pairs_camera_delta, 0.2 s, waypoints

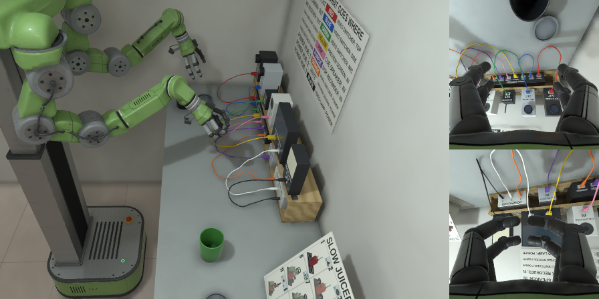R 3 -70 1304, 70 58 41, 13 -67 73, 10, tips 19 -13 130, 18 13 131, -18 13 131, -18 -13 130. L -123 -382 1637, 39 70 59, 9 -67 74, 112, tips 18 64 147, 18 -64 147, -18 -64 147, -18 64 147. Base. Camera 1070, 9 -73 -68

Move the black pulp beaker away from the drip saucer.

R: position x=+5 y=+0 z=+6 rotation rx=-0.3 ry=-0.2 rz=+0.3 grip=-1 thumb thumb_x=+0 thumb_y=+0 thumb_z=+0 index index_x=+0 index_y=+0 index_z=+0 middle middle_x=+0 middle_y=-1 middle_z=+0 ring ring_x=+0 ring_y=+0 ring_z=+0 | L: position x=+5 y=+1 z=+6 rotation rx=-0.2 ry=-0.2 rz=+0.2 grip=-1 thumb thumb_x=+0 thumb_y=+0 thumb_z=+0 index index_x=+0 index_y=+0 index_z=+0 middle middle_x=+0 middle_y=+0 middle_z=+0 ring ring_x=+0 ring_y=+0 ring_z=+0 | base forward=+2 left=+1 turn_left=+0.0
